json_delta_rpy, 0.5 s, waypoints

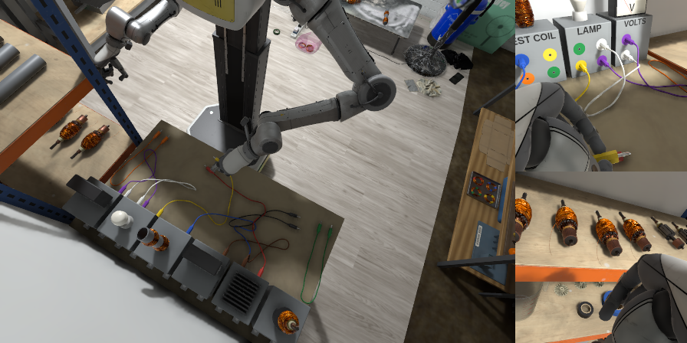R 327 -328 847, 12 17 -98, 82 -57 0, 13, tips 16 30 122, 18 72 124, 7 47 80, -11 44 71. L 422 226 862, -10 -52 -85, -98 17 1, 0, tips 18 -39 122, 19 -62 123, 7 -48 68, -11 -46 61. Base. Camera 739 484 1720, -38 -13 -92, -49 87 8

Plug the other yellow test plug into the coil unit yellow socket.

{"right": {"position": {"x": -0.5, "y": -0.4, "z": 0.3}, "rotation": {"roll": 0.0, "pitch": -0.1, "yaw": 0.0}, "thumb": {"thumb_x": 0.2, "thumb_y": -0.6, "thumb_z": 0.0}, "index": {"index_x": 0.0, "index_y": -0.2, "index_z": 0.0}, "middle": {"middle_x": 0.2, "middle_y": 0.2, "middle_z": -0.6}, "ring": {"ring_x": 0.0, "ring_y": 0.1, "ring_z": -0.8}}, "left": {"position": {"x": 61.1, "y": -1.1, "z": 38.8}, "rotation": {"roll": 0.4, "pitch": -0.1, "yaw": 33.1}, "thumb": {"thumb_x": 2.0, "thumb_y": -18.3, "thumb_z": -7.7}, "index": {"index_x": 4.0, "index_y": 17.1, "index_z": -9.0}, "middle": {"middle_x": 0.0, "middle_y": -1.2, "middle_z": -0.2}, "ring": {"ring_x": 0.0, "ring_y": -0.9, "ring_z": -0.1}}}
